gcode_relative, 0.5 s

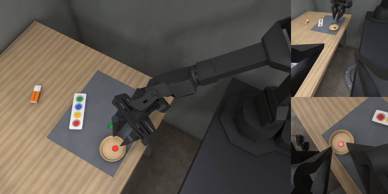R 392 -194 68, 22 50 -84, 91 -41 0, 32. L 244 107 157, 34 -79 -52, -93 -21 -29, 66. Camera 248 -44 739, 19 -40 -90, -87 -48 2

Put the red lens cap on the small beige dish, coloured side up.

T1 G91 G1 X-16.8 Y-33.0 Z43.2 A0.1 B-0.1 C0.3 S31.9
